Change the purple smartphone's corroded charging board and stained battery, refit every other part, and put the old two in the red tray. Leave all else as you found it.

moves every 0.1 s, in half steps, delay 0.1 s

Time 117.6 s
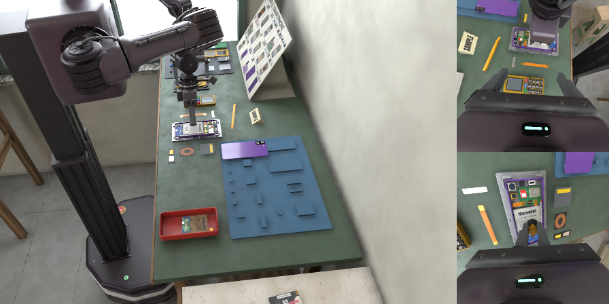C547 R460728500503595469510469405017e477619465 L457714538509576436402497482105e391622611

R574490460514500501500 L501518474523438526460
R585498459510500501500 L497520479523438526460
R587500462510500501500 L496518481522438524460
R586498460510500501500 L495518480520438525472e584498480
R585498459510500501500 L494518478521438527471e602502467
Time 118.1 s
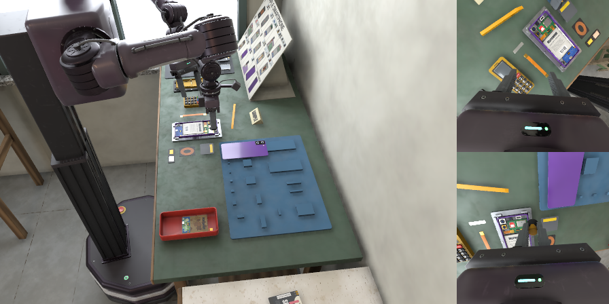C547 R480725490502599484510484402017e485613442 L457720532519591463432485428060e401624609

R587498458510500501500 L494518478523436526500e608510454
R585498459510500501500 L492518479523436526484e607510445
R585498459509500499500 L491518482523436526500e602512437
R586498460511500498500e501514455 L491520485522440524500e587516434
R586498460512500500500e501524455 L491536485515460517500
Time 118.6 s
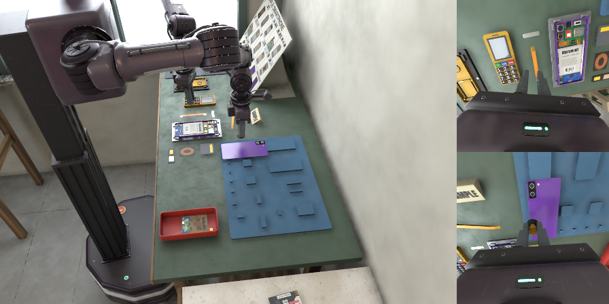C547 R505725479500600493510493401017e487610427 L455726527508599492490493401017e429626596

R577498461510500501500e500528465 L494548482507482508500
R544498476e500524481 L495534491502494503500
R512498493 L496510498500498500503
L497500502
hold
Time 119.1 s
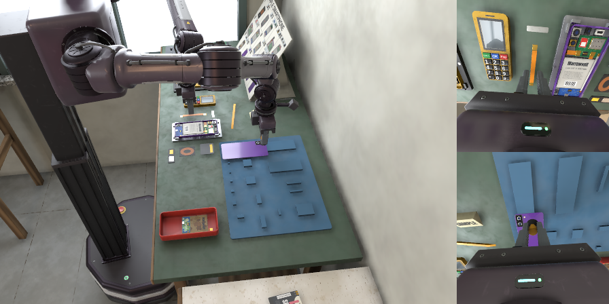C547 R521725471500600500510500401017e487615418 L454734523500600500510500400017e437632587

hold
L499498498500500500503
L499498498500500500495
hold
hold
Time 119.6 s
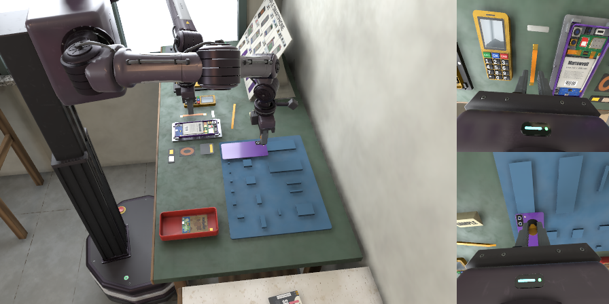C547 R521725472500600500510500401017e487615418 L454734523500600500510500400020e437632587

hold
hold
R498498501
R497498502
hold
hold
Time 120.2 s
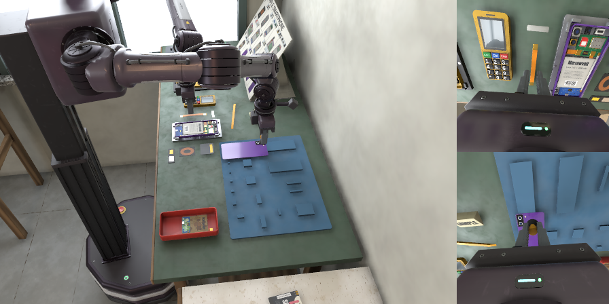C547 R521725472500600500510500401017e487615418 L454734524500600500510500400015e437632587

hold
L504516500
L510530501
L504526500
L502512499
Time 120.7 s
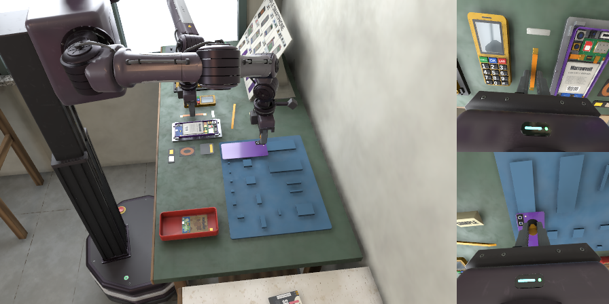C547 R520725472500600500510500401017e487615418 L456738524500600500510500400015e438633586

hold
L496500498
L496500498500500500494
hold
hold
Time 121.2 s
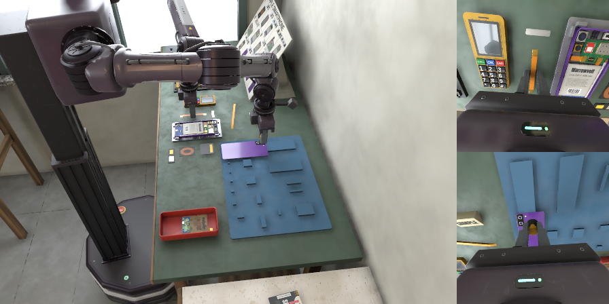C547 R520725472500600500510500401017e487615418 L456739524500600500510500400015e438634586

hold
hold
L497498499500500500497
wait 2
L500472496
L501450486
L501454462
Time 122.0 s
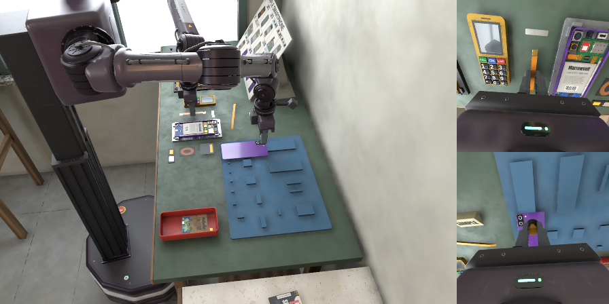C547 R520725472500600500510500401017e487615418 L456735523500600500510500400009e438633586

L502472436
R499498498 L505486422
R499498498 L506498420e545510431
L503510431e536514435
L502518448500498500500e523518449
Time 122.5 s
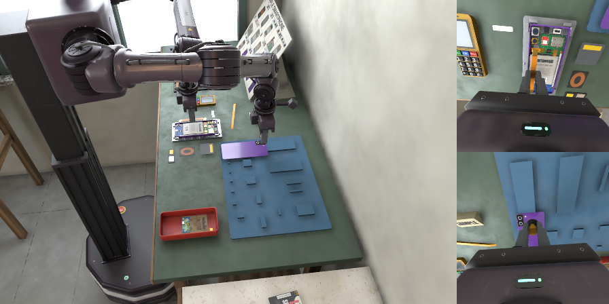C547 R521725472500600500510500401017e487615418 L457731504500600500510500400009e448633573

L499514470
hold
hold
hold
hold
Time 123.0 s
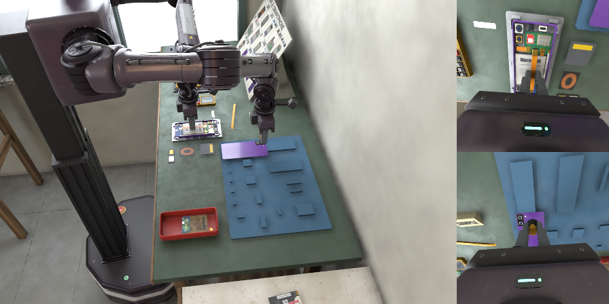C547 R520725472500600500510500401017e487615418 L457733499500600500511500401009e451636566

hold
L500504500
L500508500500502500500
L497510499
L497508499500500500506
hold
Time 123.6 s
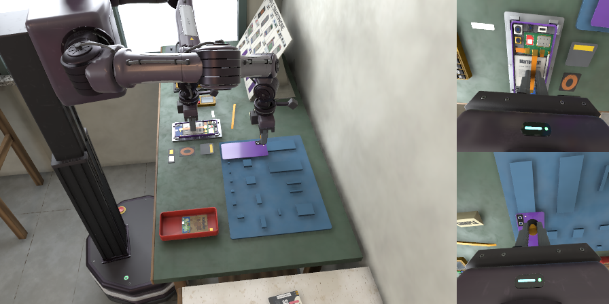C547 R521725472500600500510500401017e487615418 L458735499500600500510500400009e451636566

hold
hold
hold
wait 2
L498494501
L498490501499500498485
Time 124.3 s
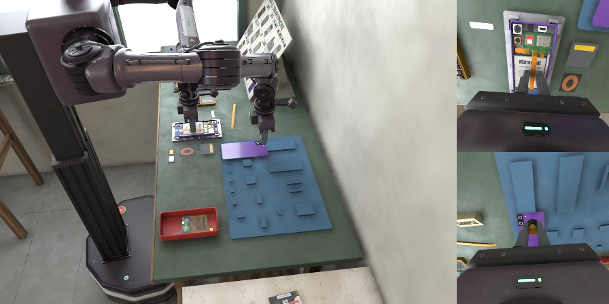C547 R520725472500600500510500401017e487615418 L458735499500600500510500400015e451637566

hold
hold
hold
hold
hold
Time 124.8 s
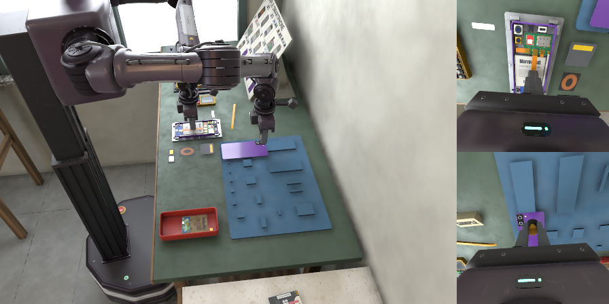C547 R521725472500600500510500401017e487615418 L458734499500600500510500400000e451636566

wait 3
L496506500
L496512500
L498508501
L498502501
L498488501
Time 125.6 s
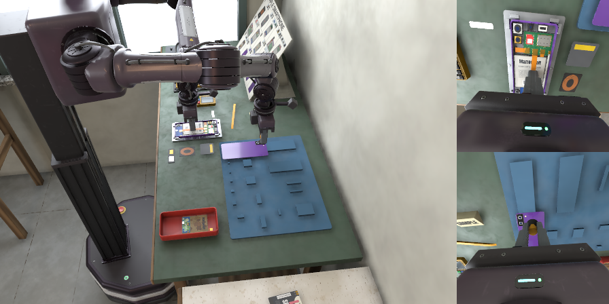C547 R520725472500600500510500401017e487615418 L458735499500600500510500400000e451637566

L498476501
L500480500
hold
hold
L496498500
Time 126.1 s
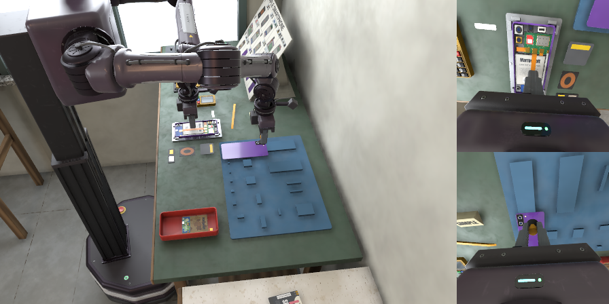C547 R520725472500600500510500401017e487615418 L458732499500600500510500400000e451635566

L500496504500500500514
L514490524501500497510
L529484548500500493524
L538488564501500490500
L543496572503500489525
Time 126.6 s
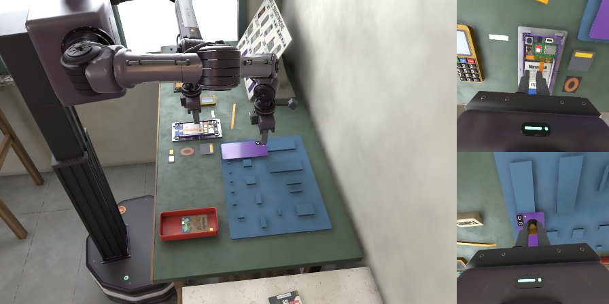C547 R521725472500600500510500401017e487615418 L463730506504600500510500400010e449633571

L546498573502500487500
L543502568501498490518
L536514556500498493500
L526524540500500493500
L512518521
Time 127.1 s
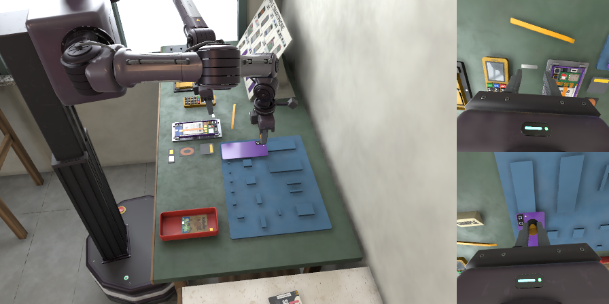C547 R520725472500600500510500401017e487615418 L474732524512599501510500401045e441630583

hold
hold
hold
hold
hold
L503516501
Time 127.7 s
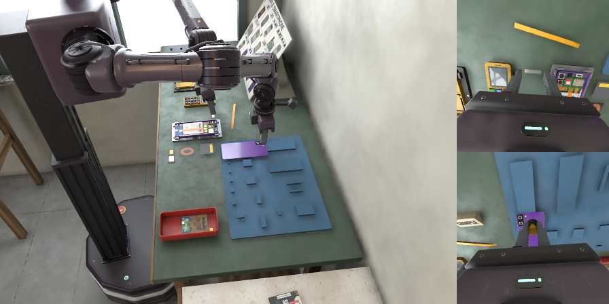C547 R520725472500600500510500401017e487615418 L476734525514599501510500401045e440630585

L507530500e510512485
L506526499
L502516499
hold
hold
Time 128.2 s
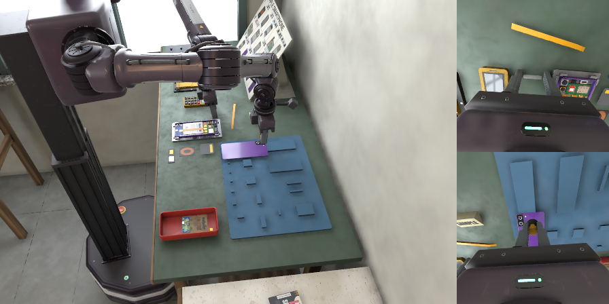C547 R521725472500600500510500401017e487615418 L477739525513599501510500401045e441633583

L497502499500500500497
hold
hold
hold
L497502499500500500497
hold
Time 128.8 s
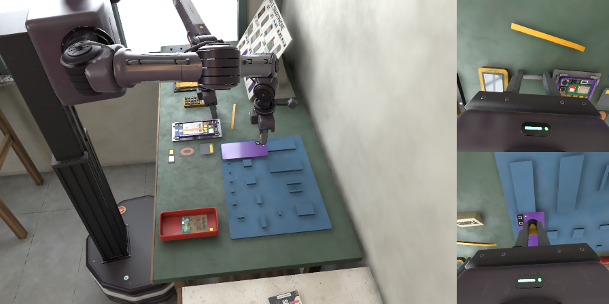C547 R520725472500600500510500401016e487615418 L477739525514599501510500401043e441633583

L498502501500500500497
hold
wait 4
L495474496
L494450485
L490450459
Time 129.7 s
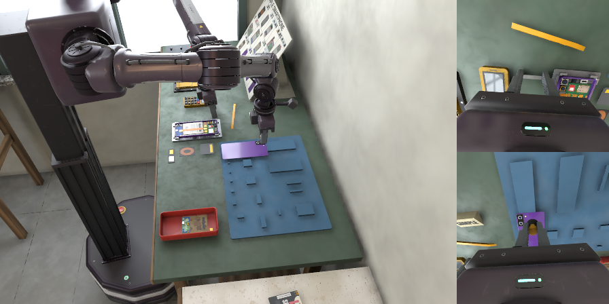C547 R521725472500600500510500401016e487615418 L477737525513599501510500401040e441632583

L483468436
L481484421
L480496416
L482510427
L486518445
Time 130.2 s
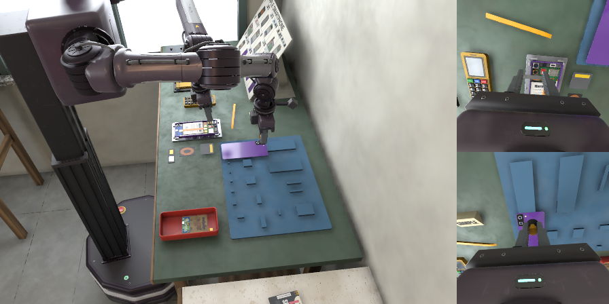C547 R520725472500600500510500401016e487615418 L473730508514599501510500401040e448632572

L490514471500502500500
hold
hold
hold
hold
